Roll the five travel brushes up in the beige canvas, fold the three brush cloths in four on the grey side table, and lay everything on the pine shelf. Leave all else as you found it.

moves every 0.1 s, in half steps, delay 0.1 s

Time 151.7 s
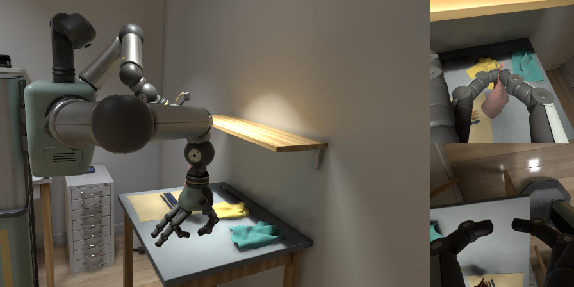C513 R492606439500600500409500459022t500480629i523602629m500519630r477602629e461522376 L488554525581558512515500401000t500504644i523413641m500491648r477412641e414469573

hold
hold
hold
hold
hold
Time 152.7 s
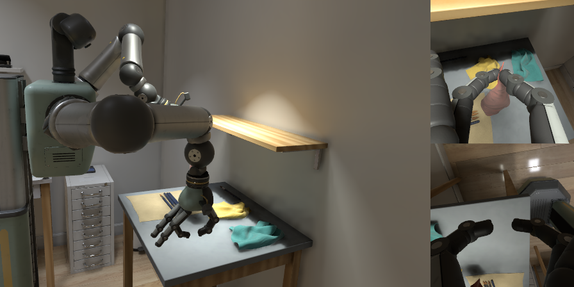C513 R492606439500600500409500459022t500480629i523602629m500519630r477602629e461522376 L488554525581558512515500401000t500504644i523413641m500491648r477412641e414469573

hold
hold
hold
hold
hold
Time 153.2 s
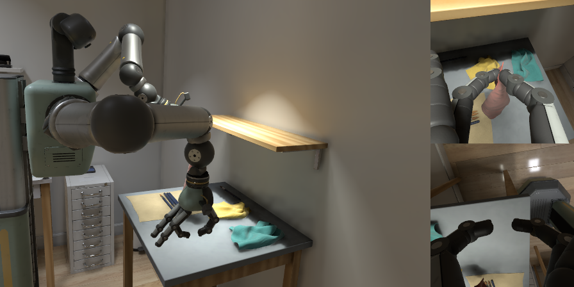C513 R492606439500600500409500459022t500480629i523602629m500519630r477602629e461522376 L488554525581558512515500401000t500504644i523413641m500491648r477412641e414469573

hold
hold
hold
hold
hold
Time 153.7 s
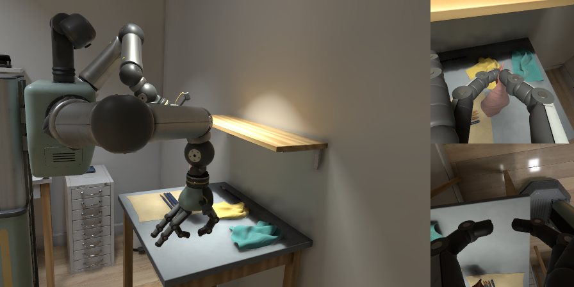C513 R492606439500600500409500459022t500480629i523602629m500519630r477602629e461522376 L488554525581558512515500401000t500504644i523413641m500491648r477412641e414469573

hold
hold
hold
hold
hold
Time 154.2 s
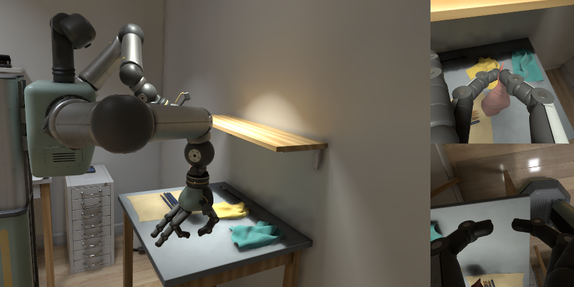C513 R492606439500600500409500459022t500480629i523602629m500519630r477602629e461522376 L488554525581558512515500401000t500504644i523413641m500491648r477412641e414469573

hold
hold
hold
hold
hold
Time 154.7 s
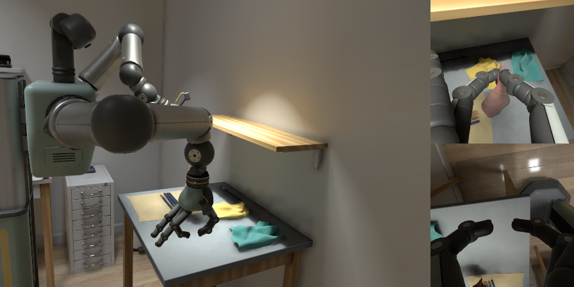C513 R492606439500600500409500459022t500480629i523602629m500519630r477602629e461522376 L488554525581558512515500401000t500504644i523413641m500491648r477412641e414469573

hold
hold
hold
Rt500498503m500502503
Rt500486512m500513511
Rt500468518m500533517
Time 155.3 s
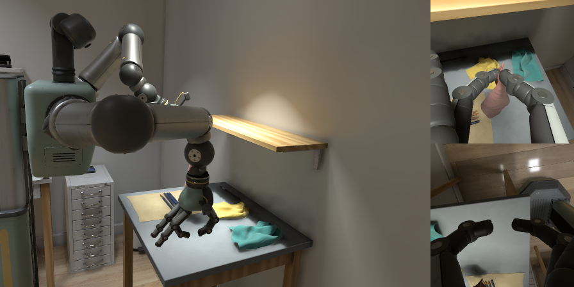C513 R492606439500600500409500459022t500480629i523602629m500520631r477602629e461522376 L488554525581558512515500401000t500504644i523413641m500491648r477412641e414469573

Rt500454515m500542514
Rt500457507m500538507
Rt500471500m500527500
Rt500484497m500514498
hold
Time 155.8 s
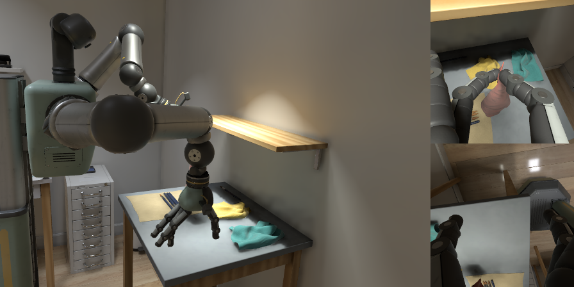C513 R492606439500600500409500459119t500431647i523602629m500568648r477602629e461522376 L488554525581558512515500401000t500504644i523413641m500491648r477412641e414469573

hold
R502498508503500502500t500501499m500499499
R506496516508498503500t500505500m500495500
R510494521511498505500t500508500m500492500e505508503
R514496526514498507500t500510500m500490500
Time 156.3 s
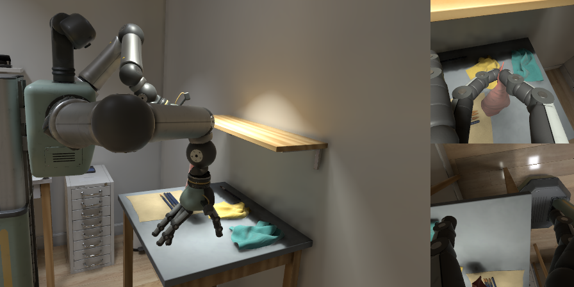C513 R493606441499600503409500459126t500427645i523602629m500571647r477602629e461521376 L488554525581558512515500401000t500504644i523413641m500491648r477412641e414469573

R515496529514496507500t500510500m500490500
R515494529514496507500t500509499m500489499e509508504
R514494530514498507500t500507499m500489500e509506504
R513496528516498505500t500506499m500489500
R515496529516496505500t500506499m500489500
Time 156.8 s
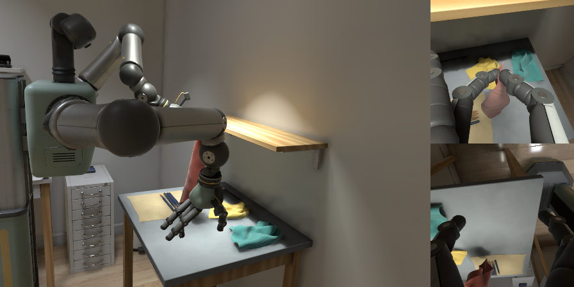C513 R497605448491598516410499456098t500440645i523602629m500555646r477602629e463523377 L488554525581558512515500401000t500504644i523413641m500491648r477412641e414469573

R515496529516496508500t500507500m500488500
R515496529516498508500t500508500m500489500e512504508
R515496529514498507500t500509500m500495500e513506509
R514496530514496507500t500509500m500496500
R512496532514496507500t500509500
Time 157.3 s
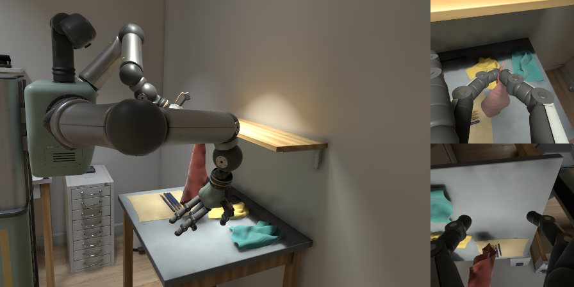C513 R501604456484594529412499453074t500449645i523602629m500540647r477602629e466523380 L488554525581558512515500401000t500504644i523413641m500491648r477412641e414469573

R513496535516498505500t500509500e516506515
R512496537514498507500t500499500i500499501m500495500r500499501e520508518
R508496539514496507500t500499500i500501500m500499500r500501500
R510496543514496507500t500502500
R510496543514496507500t500502500m500498500
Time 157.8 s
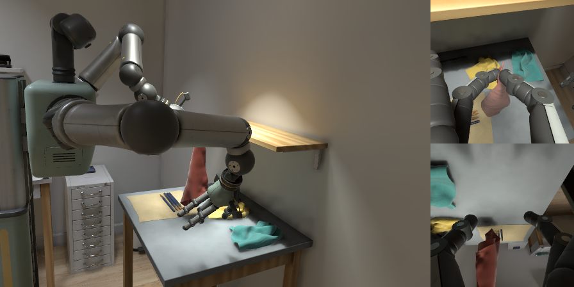C513 R505603466476588541413500450064t500456645i523602629m500537647r477602629e471524384 L488554525581558512515500401000t500504644i523413641m500491648r477412641e414469573

R509498542514496507500t500506500i500497502m500493499r500497503
R509498542514498507500t500502500i500500499m500501500r500499500
R510498543513498509500t500503500i500502498
R509498544513496509500
R509498542514496507500t500501500i500504496
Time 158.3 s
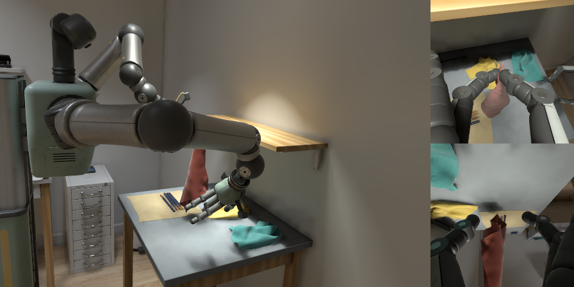C513 R508603477468580551415499447059t500459645i523599633m500536646r477600631e477524391 L488554525581557512515500401000t500504644i523413641m500491648r477412641e414469573

R508498539513498506500i500504496r500502498
R505498532511498505500
R504498527509498504500i500502498r500502498
R502498518505498503500r500505495
R501496510
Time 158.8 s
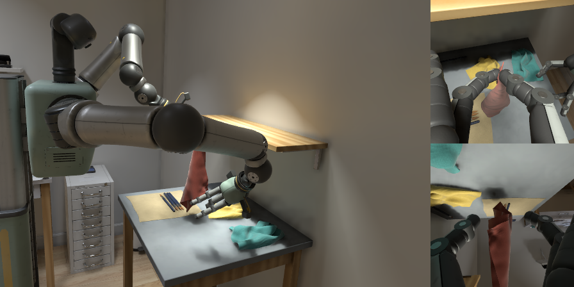C513 R511603487461572558417500444060t500460645i523599632m500538647r477597634e482526397 L488554525581558512515500401000t500504644i523413641m500491648r477412641e414469573

R497496505
Ri500502498
hold
hold
Ri500502498
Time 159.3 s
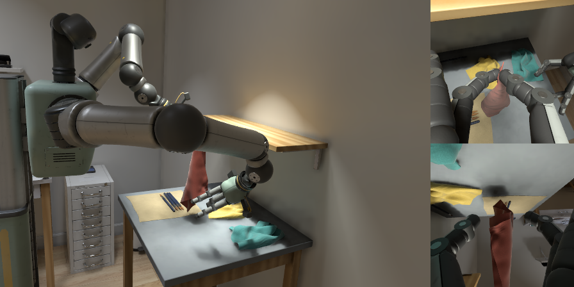C513 R511602488460571558417500444060t500460645i523596634m500538647r477598633e482526398 L488554525581558512515500401000t500504644i523413641m500491648r477412641e414469573

R496498502
Ri500503497
R496498502
Ri500505496
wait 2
Ri500504496 L496498502500506500500
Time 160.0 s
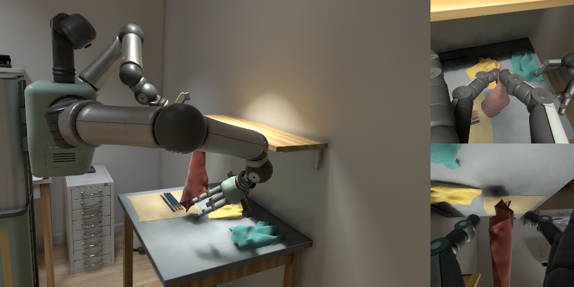C513 R511602489460571558417500444060t500460645i523597634m500538647r477598633e482526398 L488554525581558512515500401000t500504644i523413641m500491648r477412641e414469573

Ri500504496 L493498503502514501500
L492498504502520501500
L492498504500526500500
L492498504502528501500
L492498504501528503500
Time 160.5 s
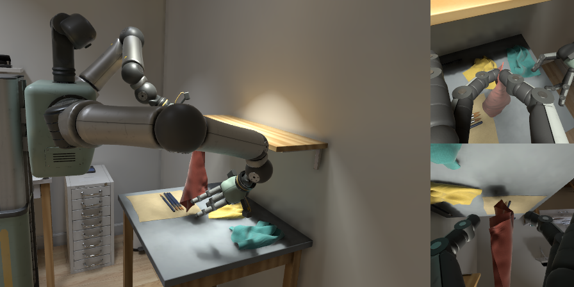C513 R511602489460571558417500444060t500460645i523599633m500538647r477598633e482526398 L487554525581558501501501400000t500504644i523413641m500491648r477412641e412472584

L491498503501528503500
L491498503502528501500e477534571
L491498503500528500500e475536567
L492498504499526502500
L494498506501526503500
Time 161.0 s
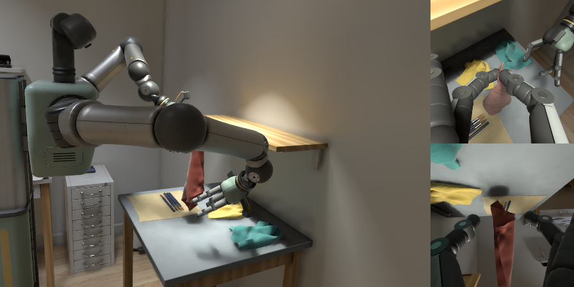C513 R511602489460571558417500444060t500460645i523599633m500538647r477598633e482526398 L486554525578560481475502403000t500504644i523413641m500491648r477412641e406480603

L495500504501528503500
L493498503502528501500
L493498503502528501500
L492498502501528503500
L493498503499528502500
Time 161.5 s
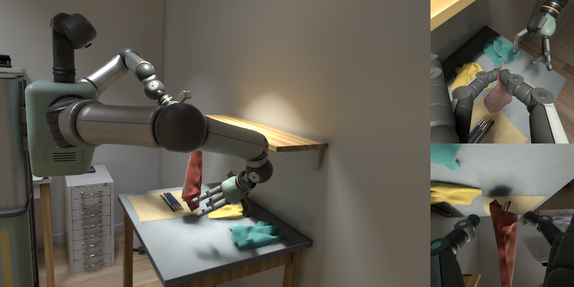C513 R511603489460571558417500444060t500460645i523599633m500538647r477598633e482526398 L485554526571561465454502411000t500504644i523413641m500491648r477412641e400490617

L493498503500528500500
L492500504502528501500
L493498503501526503500
L494498501501528503500
L496498502501528503500
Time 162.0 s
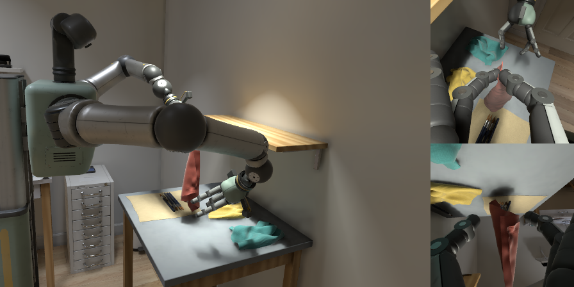C513 R511602489460571558417500444060t500460645i523599633m500538647r477598633e482526398 L483554526558563448432502426000t500504644i523413641m500491648r477412641e396498623

L493500503501526503500e499508504
L493500503500524500500
L494498501500522500500
R497498501 L494498501502516501500
L494498501502512501500
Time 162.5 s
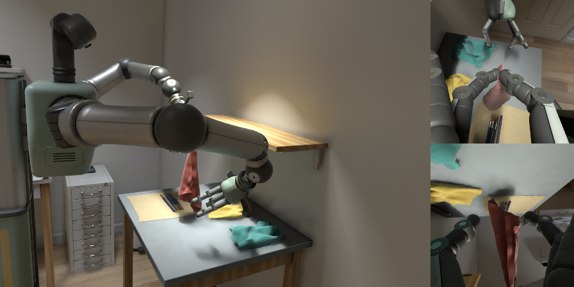C513 R511602489460571558417500444060t500460645i523599633m500538647r477598633e482526398 L482554526541564435415501447000t500504644i523413641m500491648r477412641e395501625

L497498501
hold
hold
hold
hold
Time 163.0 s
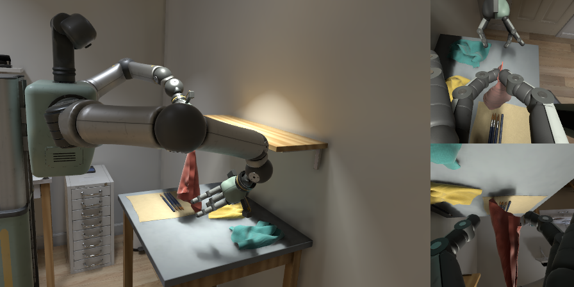C513 R511603489460571558417500444060t500460645i523599633m500538647r477598633e482526398 L482554526538565434413500451000t500504644i523413641m500491648r477412641e396501624

hold
hold
hold
hold
hold
